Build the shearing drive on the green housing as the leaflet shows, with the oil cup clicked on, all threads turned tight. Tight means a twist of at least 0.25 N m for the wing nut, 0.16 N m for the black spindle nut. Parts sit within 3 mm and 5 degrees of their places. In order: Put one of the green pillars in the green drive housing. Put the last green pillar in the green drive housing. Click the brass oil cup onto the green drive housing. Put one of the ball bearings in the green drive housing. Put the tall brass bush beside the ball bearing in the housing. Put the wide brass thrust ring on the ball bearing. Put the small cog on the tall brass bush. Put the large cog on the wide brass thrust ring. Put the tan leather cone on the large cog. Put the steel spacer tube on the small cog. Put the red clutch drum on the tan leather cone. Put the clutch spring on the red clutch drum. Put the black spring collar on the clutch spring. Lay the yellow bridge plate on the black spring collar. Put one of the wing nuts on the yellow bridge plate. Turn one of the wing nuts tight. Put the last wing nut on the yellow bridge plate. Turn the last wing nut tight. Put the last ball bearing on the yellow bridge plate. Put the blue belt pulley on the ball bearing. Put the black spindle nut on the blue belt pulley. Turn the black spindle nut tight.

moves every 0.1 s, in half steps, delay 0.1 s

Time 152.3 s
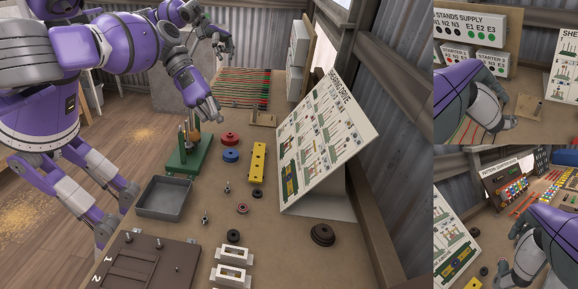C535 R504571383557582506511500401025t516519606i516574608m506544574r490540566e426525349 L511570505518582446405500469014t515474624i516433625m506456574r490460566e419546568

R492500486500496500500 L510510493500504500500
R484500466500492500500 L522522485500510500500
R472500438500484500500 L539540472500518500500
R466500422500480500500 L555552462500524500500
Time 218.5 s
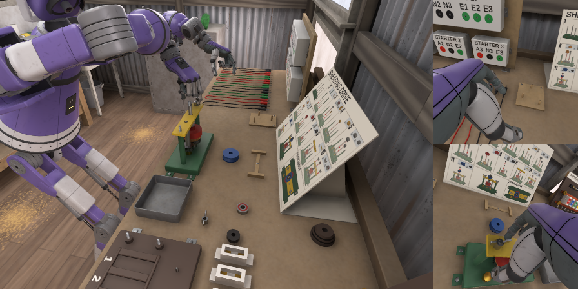C535 R478588445501600501577500437034t515514624i516582626m507544574r490540566e446526388 L510586505516582445404500472043t515493624i515414625m507456574r490460566e417549569

R468502524
R480502535i499496500
R494500541i500494500e509514538
R514500539i500492500e509518533
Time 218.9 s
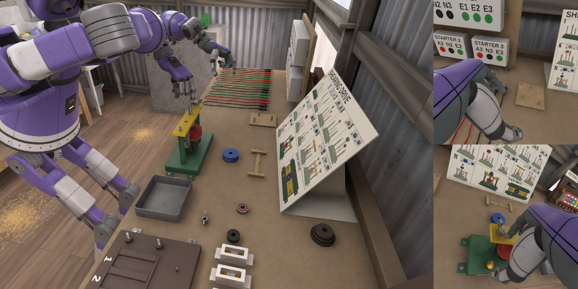C535 R473588450501600500577500436037t515514624i513587625m507544574r490540566e446525392 L510586505516582445404500472043t515493624i515414625m507456574r490460566e417549569

R527500532i502491500
R536500518i503491500
R542502504
R537502484i502498500
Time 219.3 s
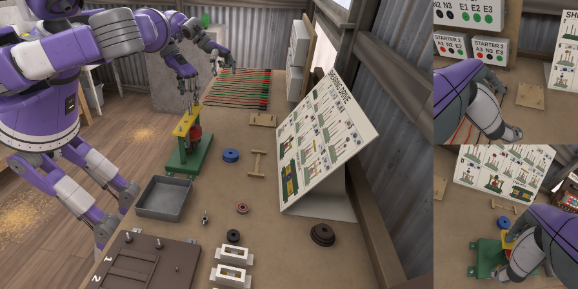C535 R478588455500600500577500436031t515514624i515575625m507544574r490540566e447528397 L510586505516582445404500472043t515493624i515414625m507456574r490460566e417549569

R529502470i501502500e497494476
R512502466i500504500e493484469
R500502467i500507500e494490470
R488500473i499508500
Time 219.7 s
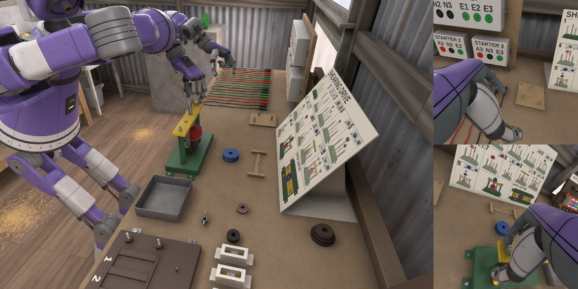C535 R483588450500600501577500437029t515514624i516572625m507544574r490540566e447527394 L510586506516582445404500472043t515493624i515414625m507456574r490460566e417549569

R484500480i499508501
R482500484i498508501
R481500485
R483500488i497506500
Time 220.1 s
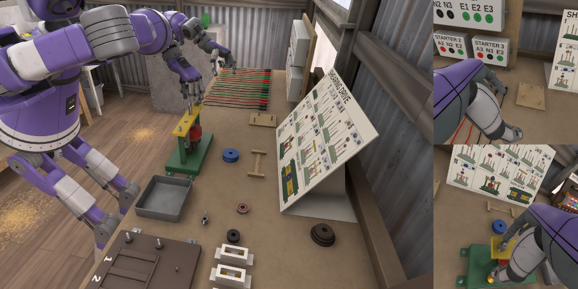C535 R480588447501600501578500437032t515514624i518579626m507544574r490540566e446526390 L511586506516582445404500472043t515493624i515414625m507456574r490460566e417549569

hold
Ri497500499
Ri497498500
Ri497496500
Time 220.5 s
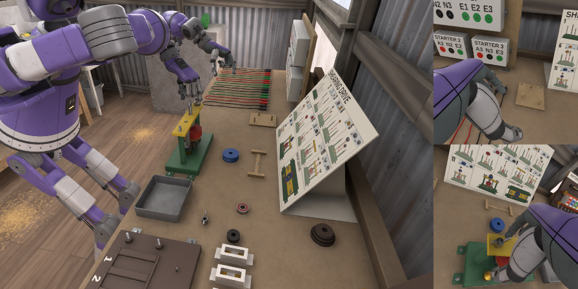C535 R479588446501600501578500437036t515514624i516585625m507544574r490540566e446526389 L510586505516582445404500472043t515493624i515414625m507456574r490460566e417549569

R490500498i497495500
R483500499i498494499
R480500502i498493499
R480500505i499492499
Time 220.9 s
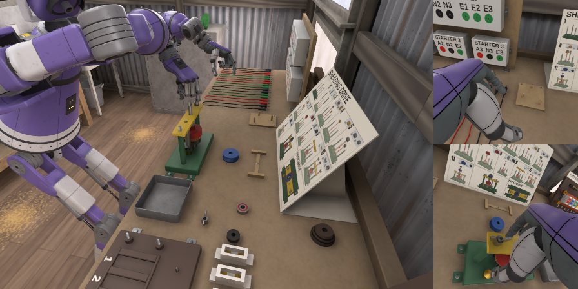C535 R478588446501600501577500437036t515514624i515585625m507544574r490540566e446526389 L511586505516582445404500472043t515493624i515414625m507456574r490460566e417549569

Ri499490500
R487500501i499487500
R490500501i499485500
Ri499483499
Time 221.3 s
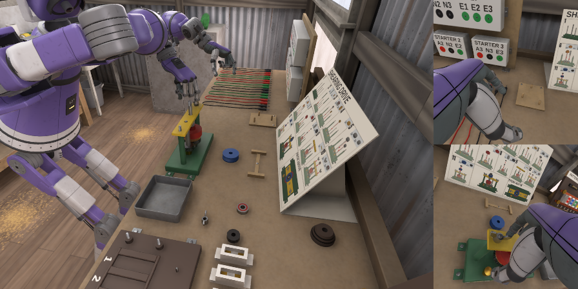C535 R477588446501600501578500437037t515514624i515588625m507544574r490540566e446526389 L511586505516582445404500472043t515493624i515414625m507456574r490460566e417549569

Ri500482499
Ri500481499
Ri500480498
Ri500479498
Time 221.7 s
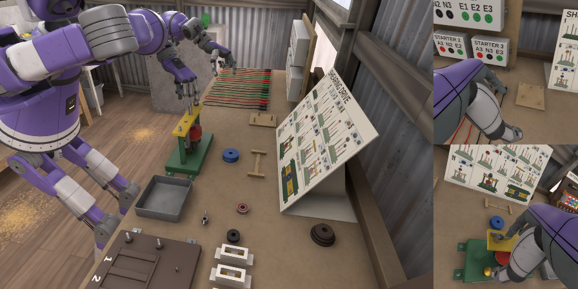C535 R477588446501600501577500437036t515514624i515586625m507544574r490540566e446526389 L511586505516582445404500472043t515493624i515414625m507456574r490460566e417549569

Ri500478498
Ri501478497
Ri501477497
hold
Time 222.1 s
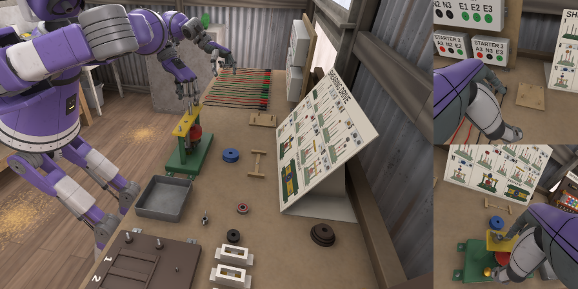C535 R477588446501600500577500437035t515514624i514583625m507544574r490540566e446526389 L511586505516582445404500472043t515493624i515414625m507456574r490460566e417549569

R486500508i501477497
R483500511i502477497
R481500512i502476496
R481500512i502475496
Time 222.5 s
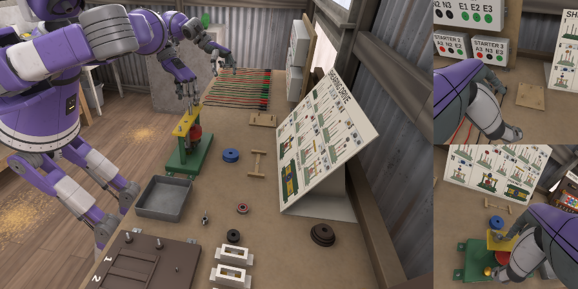C535 R477588446501600500577499436035t515514624i514584625m507544574r490540566e446526389 L511586505516582445404500472043t515493624i515414625m507456574r490460566e417549569

Ri502474496
R484500512i503472496
Ri503471495
hold
R485500511i503469495
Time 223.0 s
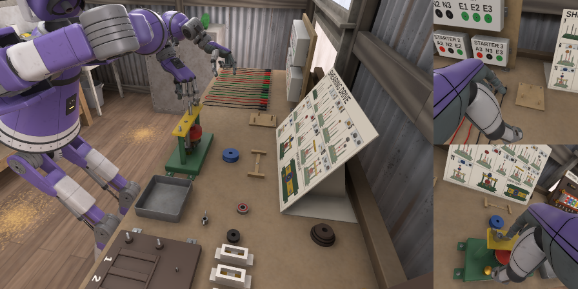C535 R476588446501600500577499436035t515514624i514584625m507544574r490540566e446526390 L511586505516582445404500472043t515493624i515414625m507456574r490460566e417549569

Ri503469494
Ri503468494
Ri503467493
Ri503466493
R488500508i504466493
R494500500i504466493
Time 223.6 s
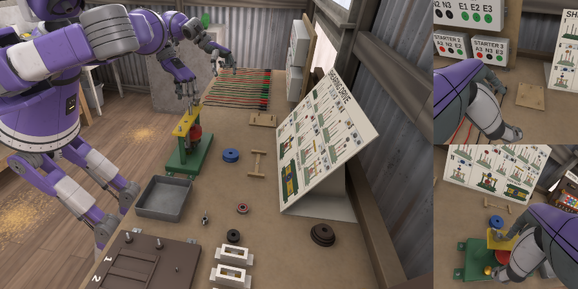C535 R476588446501600500577499436034t515514624i514583625m507544574r490540566e446526390 L511587505516582445404500472043t515493624i515414625m507456574r490460566e417549569

R502498496
R510496496i503470492
R510486499
R503470500i503479494
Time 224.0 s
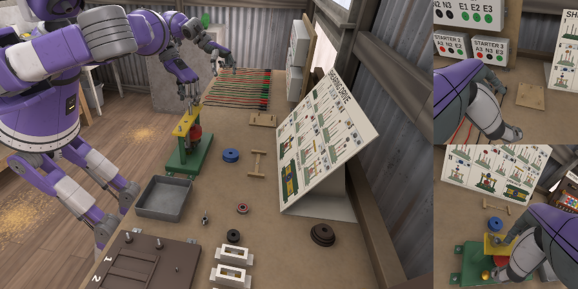C535 R479588444500600500577500436028t515514624i515569624m507544574r490540566e445526388 L511586505516582445404500472043t515493624i515414625m507456574r490460566e417549569

R499452484500496500500t500505500i501497500
R502446452500492500500t500511500i499507502
R511448418500490500500t500506499i498507503
R515456399500490500500t502520496i502486496m500500498r500500498
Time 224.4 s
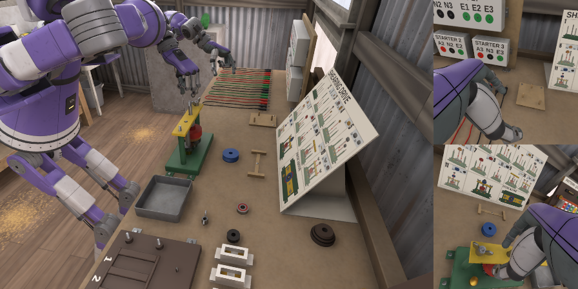C535 R480579438500600500579500439019t515521624i516566624m507544574r490540566e443522382 L510586506516582445404500472043t515493624i515414625m507456574r490460566e417549569

R515466390500488500500t500503500i500501501m499500500r500499500
R515476387500488500500t500509499i500497500r500500499
R515488384500488500500t499496502i498511503m500500501r500500501
R517496383500488500500e435516407
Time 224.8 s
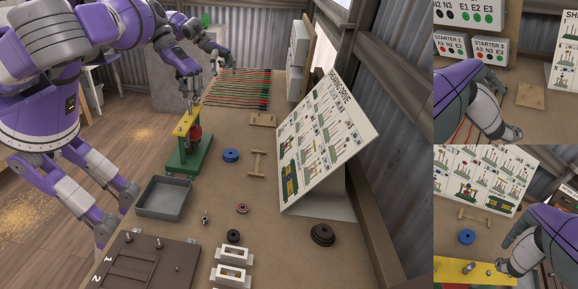C535 R483573415500600501584500446008t515530623i516561624m506544574r490540565e433521361 L510586506516582445404500472043t515493624i515414625m507456574r490460566e417549569

R515500384500488500500e433520417
R515502384499488499500e432524424
R514510386499488499500t500499500e433528434
R515518384500488500500
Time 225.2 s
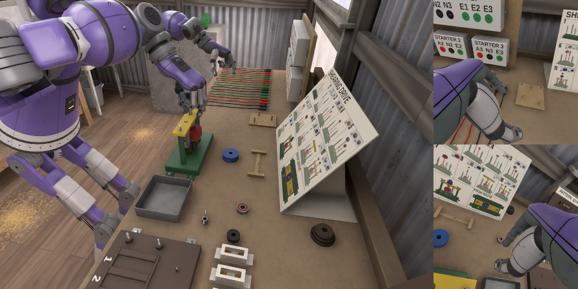C535 R486573391500600500589500454014t515527624i515567625m507544574r490540566e419525343 L510586505516582445404500472043t515493624i515414625m507456574r490460566e417549569

R515532390500486500500
R515546393500486500500
R512560404499486499500
R511574413499486499500
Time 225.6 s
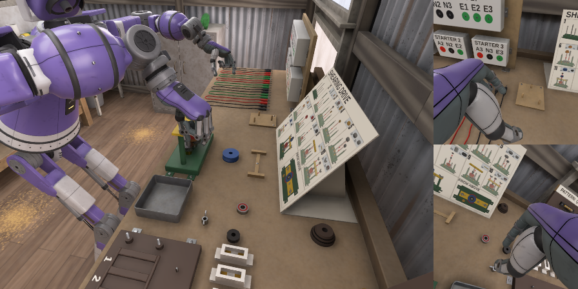C535 R489580368500600501593500463014t515527624i515567625m507544574r490540566e406533332 L510586505516582445404500472043t515493624i515414625m507456574r490460566e417549569

R511584424499488499500
R509596434500488500500
R508600444500488500500e486532491
R507604449500488500500
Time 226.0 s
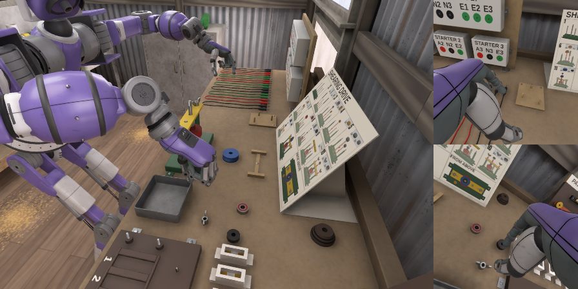C535 R491599353500600500596500472014t515527624i515567625m507544574r490540566e400542327 L510586505516582445404500472043t515493624i515414625m507456574r490460566e417549569

R506590459499490499500
R502566470499492499500
R502540482
hold
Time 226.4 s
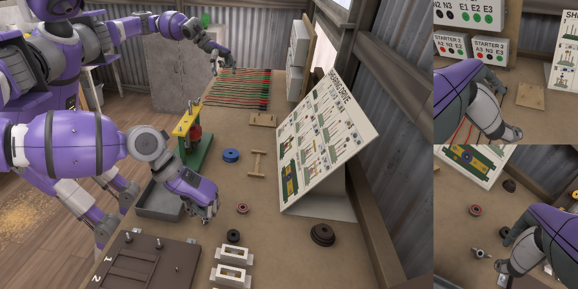C535 R492615345500600500598500478014t515527624i515567625m507544574r490540566e399548327 L510586505516582445404500472043t515493624i515414625m507456574r490460566e417549569

R501502499
hold
hold
R501508510500496500500
R504516521500492500500
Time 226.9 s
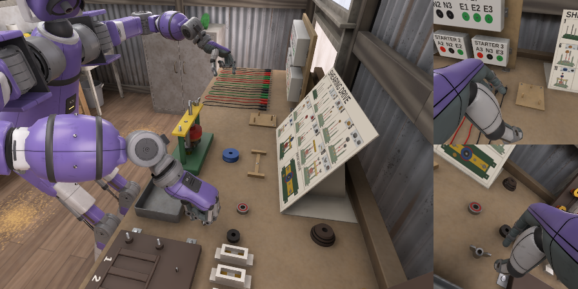C535 R492616344500600500598500478014t515527624i515567625m507544574r490540566e399549327 L510586505516582445404500472043t515493624i515414625m507456574r490460566e417549569

R507526531500488500500
R507532534501486499500
R505530526501490499500
R502526514500494500500t500503500i500498500
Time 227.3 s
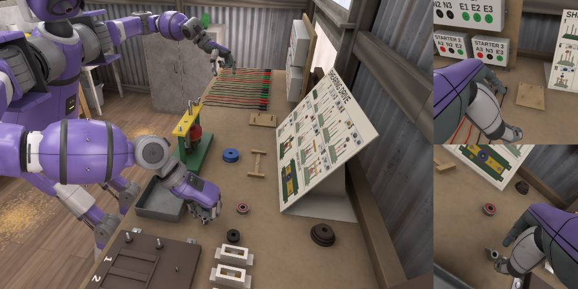C535 R494622350500600500599500487014t515527624i515567625m507544574r490540566e401551328 L510586505516582445404500472043t515493624i515414625m507456574r490460566e417549569

R503520506t500505500i500496500
R500518503t500505500i500495500
R500510500t500504500i500495500
Rt500504500i501495500
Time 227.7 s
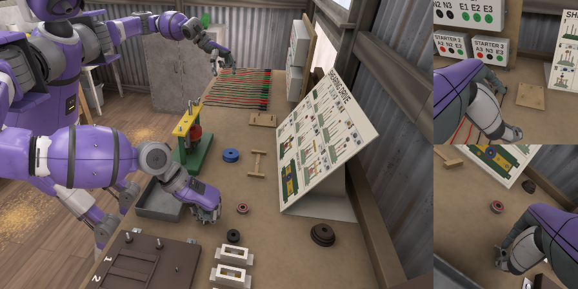C535 R494626352500600500599500489008t515531624i515563625m507544574r490540566e403553329 L510586505516582445404500472043t515493624i515414625m507456574r490460566e417549569

Rt500504500i501495500
Rt500501500i500499500
Rt500505498i500495498m500500499r500500499
R499502499t501509497i501491497m500500497r500500497
Rt501510497i502490497
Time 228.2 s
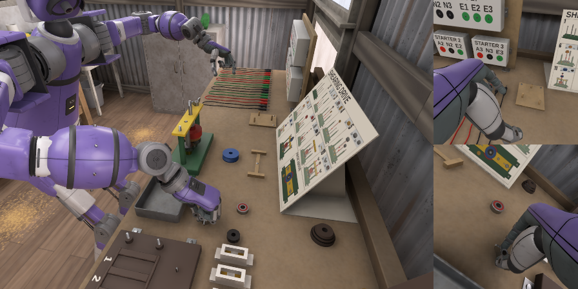C535 R494626352500600500599500489005t515532625i515561626m507544574r490540566e403553329 L510586505516582445404500472043t515493624i515414625m507456574r490460566e417549569

Rt501511497i502490497m500500497r500500497
Rm500500497r500500497
Ri501490497m500500497
R500498500t501511497m500500497r500500497
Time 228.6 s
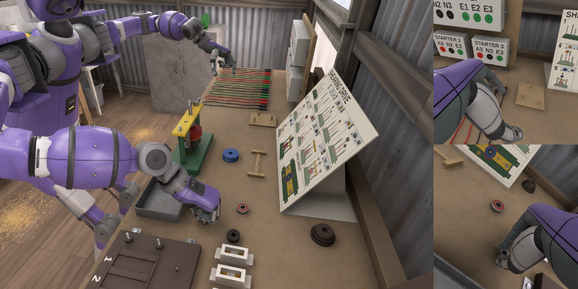C535 R494626352500600500599500489003t515534624i516559625m507544570r490540562e403553328 L510586505516582445404500472043t515493624i515414625m507456574r490460566e417549569

R500490500m500500497r500501497
R501478501m500500497
R500452506500504500500m500500497r500501498
R497428511501510501500e492468497
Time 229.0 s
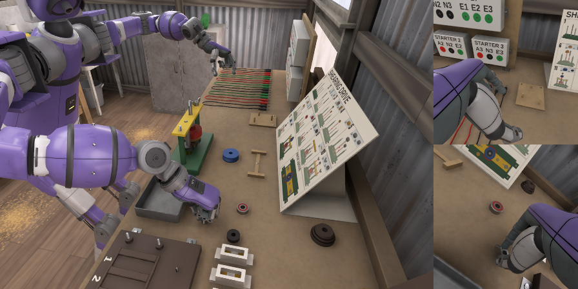C535 R494624352500600500599500489003t515534624i516559625m507544566r490541558e403552328 L510586505516582445404500472043t515493624i515414625m507456574r490460566e417549569

R494408520501518501500i502489496m500500497r500501498e493458498
R492396527500524500500
R488392534500528500500
R486392541500530500500
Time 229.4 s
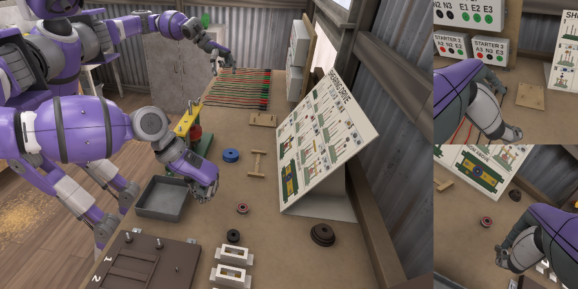C535 R493607355500600500597500477003t515534624i516559625m507544563r490542556e401545328 L510586505516582445404500472043t515493624i515414625m507456574r490460566e417548569

R481402553500532500500
R476414571500534503500
R470438588500534503500e550456533 L500500500
R464458602499532501500e558456542
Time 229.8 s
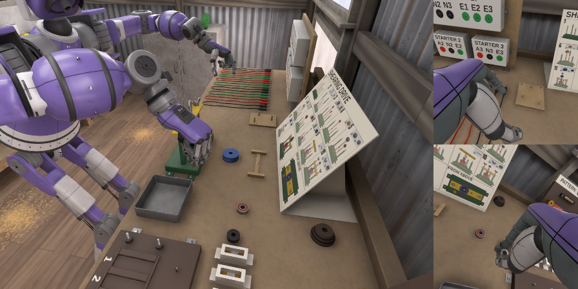C535 R489586366501600501590500456003t515534624i516559625m507544563r490542556e405537330 L510586505516582445404500472043t515493624i515414625m507456574r490460566e417548569

R462482606499530501500e565464549
R461494610500530503500e573468560
R464498611501528501500e575474569
R465504601501524501500e568480570
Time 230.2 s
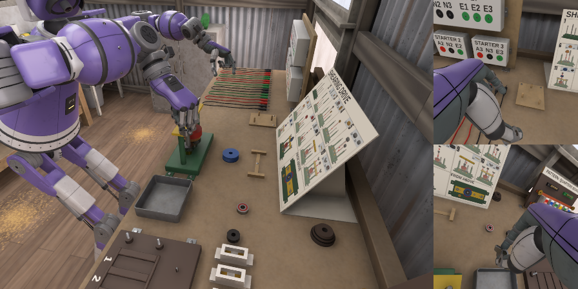C535 R481580387501600500577500436003t515534624i516559625m507544563r490542556e418529341 L510586505516582445404500472043t515493624i515414625m507456574r490460566e417549569

R475514570501518501500e549488555
R486522541501510501500e528490536
R495518515
R498506504500500500500
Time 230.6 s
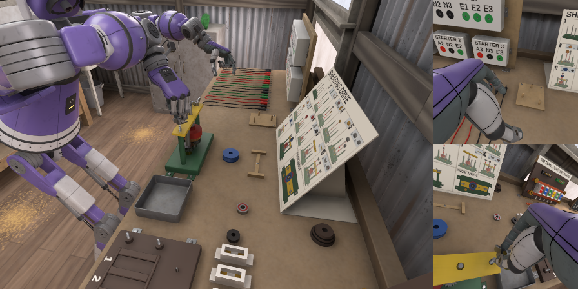C535 R476583403500600500568500427003t515534624i516559625m507544563r490542556e429526352 L510586506516582445404500472043t515493624i515414625m507456574r490460566e417549569

hold
hold
R500504500
R501508501t502511497i501490497m500501500r500501500
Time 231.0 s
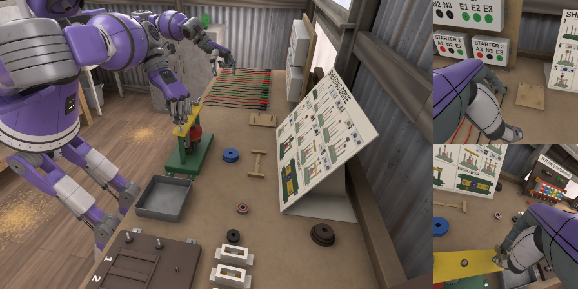C535 R475584403500600500568500427003t515534624i516559625m507544563r490542556e429526353 L510586505516582445404500472043t515493624i515414625m507456574r490460566e417549569

R499512501
R500512500
R500512500
R500512500
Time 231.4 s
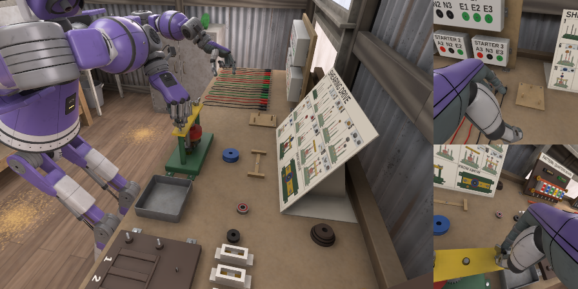C535 R475586404500600500568500427003t516534624i516560625m507545563r490543556e430527353 L510586505516582445404500472043t515493624i515414625m507456574r490460566e417549569

R500510500
R500510500500508500500e505498509
R500508500501546501500e518462546
R500504500500590503500e528434580
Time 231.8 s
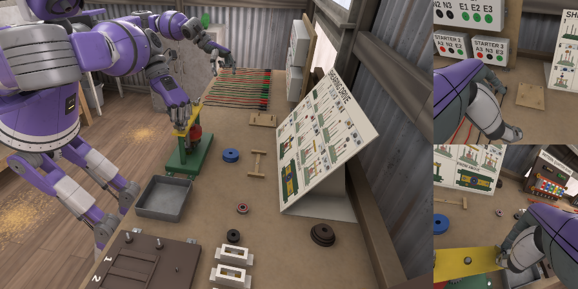C535 R475589403500600501564500423003t516534624i516560626m507545563r490543556e431528353 L510586505516582445404500472043t515493624i515414625m507456574r490460566e417549569

R500502500499612501500e531436597
R500500500499618501500e528466583
R499500499499616501500e525484570
R499502499499608501500
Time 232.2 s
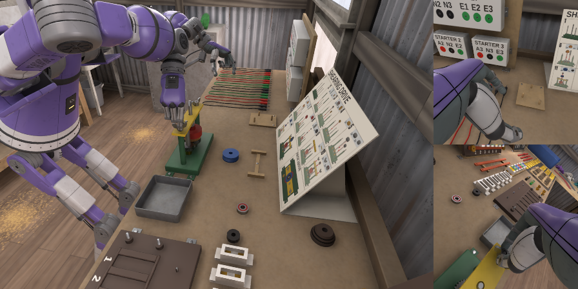C535 R476588403500600501491501400003t515534624i516560626m507545563r490543556e436517370 L510586505516582445404500472043t515493624i515414625m507456574r490460566e417549569

R500500500499570501500
R499502501500528500500
hold
hold
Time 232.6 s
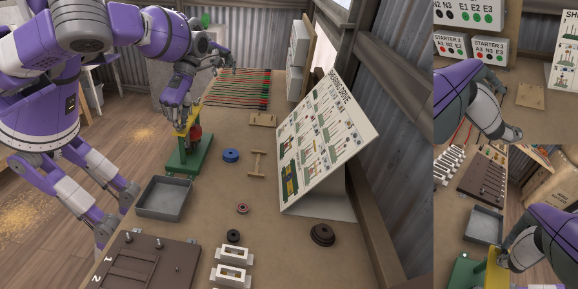C535 R476588403500600500450500413003t515534624i516560626m507545563r490543556e439518376 L510586505516582445404500472043t515493624i515414625m507456574r490460566e417549569

Rt502508497i501492497
Rt500503499i500497499
Rt500499500i500501500
Rt500499500i500501500
Rt500498500i500501500
R500500500t500497500i500502500
Rt500494500i499505500m500499502r500499501
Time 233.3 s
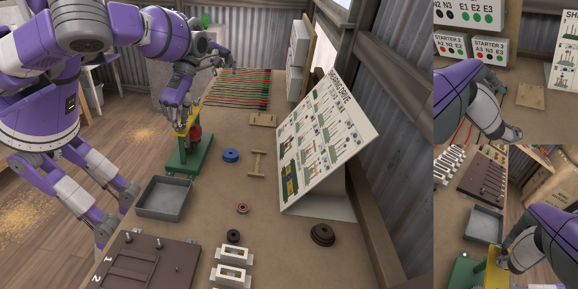C535 R475589403500600500451500413007t515532624i515562626m507545563r490543556e439518376 L510586505516582445404500472043t515493624i515414625m507456574r490460566e417549569

Rt500490500i499512499m500501504r500499505
Rt501486500i500515499m500500505r500497507
Rt500487500i500512500m500497506r500498507
Rm499498507r500499505
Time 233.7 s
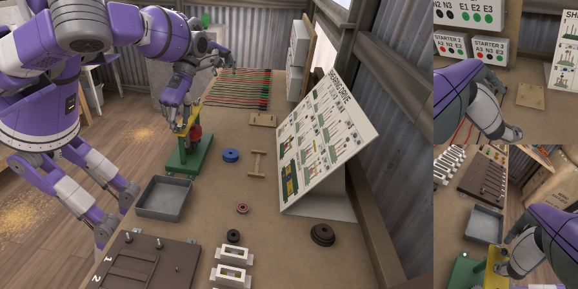C535 R475589403500600500451500413025t515520624i515575625m507545567r490541562e439518376 L510586505516582445404500472043t515493624i515414625m507456574r490460566e417549569

Rt500496500r500500503
Rm500501504
hold
Rm500500501
R500496503
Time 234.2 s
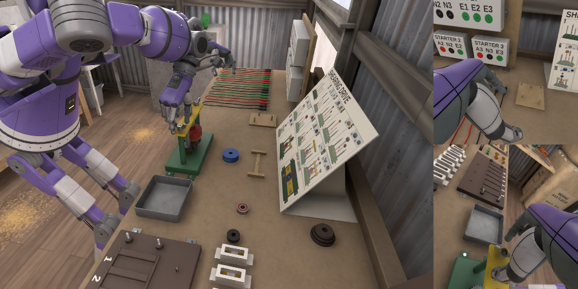C535 R475589403500600500451500413032t515514624i515579626m506544574r490540566e439518376 L510586505516582445404500472043t515493624i515414625m507456574r490460566e417549569

R498492504
R496492507
R493494510
R492496521
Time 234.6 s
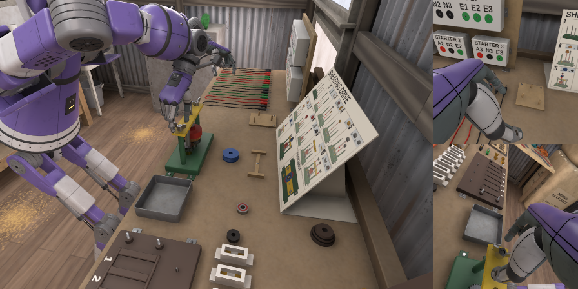C535 R475587404500600500451500413032t515514624i515579626m506543574r490540566e439517376 L510586505516582445404500472043t515493624i515414625m507456574r490460566e417549569

R492500532
R500502541
R513502540
R527500532
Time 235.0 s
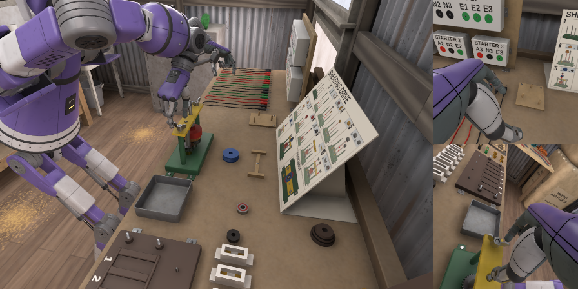C535 R474587410500600500451500413032t515514624i515579626m506543574r490540566e440517380 L510586505516582445404500472043t515493624i515414625m507456574r490460566e417549569

R535500522e511506539
R541500506i501495500
R540500490i502494500
R531502474i502493500
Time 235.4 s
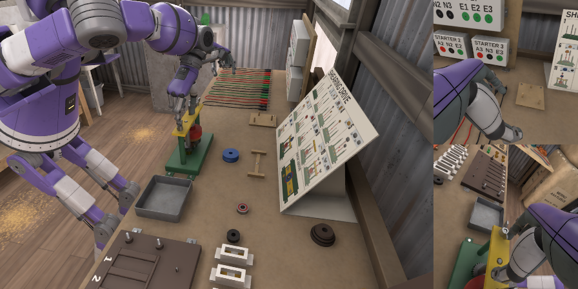C535 R480587414500600500451500413035t515514624i513584625m506543574r490540566e443519387 L510586505516582445404500472043t515493624i515414625m507456574r490460566e417549569

R518502464i503494500
R499502458
R481502463
R468502475i501504500
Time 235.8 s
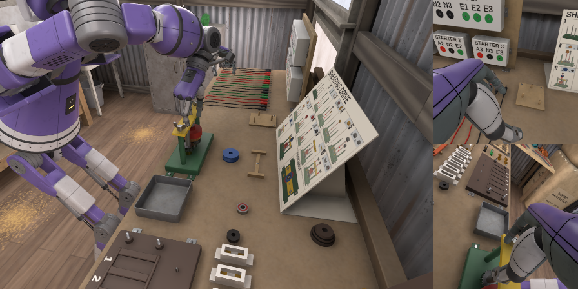C535 R484587409500600500451500413029t515514624i516574625m506543574r490540566e443520385 L510586506516582445404500472043t515493624i515414625m507456574r490460566e417549569

R462500489i500506500
R462500506i499508500
R467500520i498508500
R479500533i498507501
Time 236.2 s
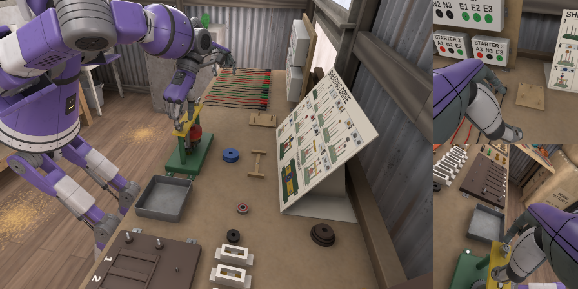C535 R477587406501600500451500413030t515514624i517575625m506543574r490540566e440518379 L510586505516582445404500472043t515493624i515414625m507456574r490460566e417549569

R493500542
R511500539i498500500
R524502532
R535502517i499495500
